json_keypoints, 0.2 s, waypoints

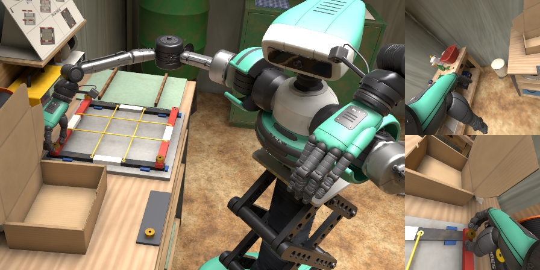R 600 -456 920, -1 -1 -100, 92 40 -1, 29, tips 15 25 125, 24 69 125, 6 69 125, -10 41 63, -22 40 56. L 413 323 1268, 0 0 -100, -100 0 0, 96, tips 15 12 123, 21 -106 124, 4 -106 125, -13 -107 122, -28 -104 102. Base. Camera 933 633 1701, -54 -64 -55, -80 59 9
{"right": {"points": [600.7, -455.2, 1039.9, 576.9, -466.2, 920.2, 622.4, -446.6, 919.6], "thumb": [14.9, 24.5, 124.6], "index": [24.2, 69.0, 125.2], "middle": [6.3, 69.0, 125.3], "ring": [-10.0, 40.6, 63.0], "little": [-22.1, 39.7, 56.0]}, "left": {"points": [412.4, 323.4, 1388.1, 354.6, 323.0, 1268.0, 470.6, 323.1, 1268.2], "thumb": [15.0, 12.0, 123.1], "index": [21.1, -105.7, 124.2], "middle": [4.0, -106.2, 125.3], "ring": [-12.5, -106.9, 121.5], "little": [-28.1, -104.4, 102.2]}, "base": [0.0, 0.0, 0.000]}

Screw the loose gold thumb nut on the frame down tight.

{"right": {"points": [600.5, -456.2, 1040.8, 582.5, -473.6, 920.9, 618.6, -439.7, 920.8], "thumb": [15.1, 24.8, 124.7], "index": [24.1, 69.1, 125.2], "ring": [-10.0, 41.3, 64.6], "little": [-21.6, 39.7, 57.9]}, "left": {"points": [412.5, 323.5, 1387.9, 354.7, 323.1, 1267.8, 470.7, 323.2, 1268.0]}, "base": [0.0, 0.2, 0.000]}
